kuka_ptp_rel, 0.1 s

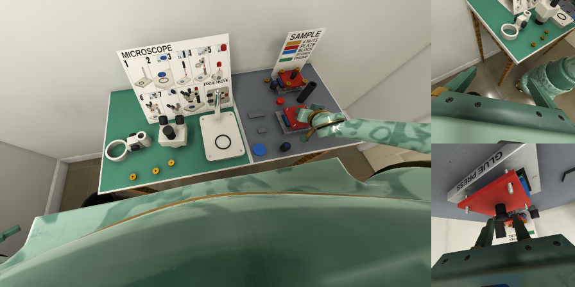R joints 14 76 -55 112 8 -57 -62, 417 -465 81, 70 -28 -66, 37 93 0, 39. L joints -54 50 51 79 150 -91 107, 201 590 148, 53 -52 -67, -71 -71 -1, 110. Torso joints 388. Base. Camera 107 -11 619, 39 -8 -92, -19 -98 0

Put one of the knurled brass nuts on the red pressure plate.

R: PTP_REL {A1 0.39, A2 1.50, A3 0.44, A4 1.74, A5 1.73, A6 -0.63, A7 -0.34}
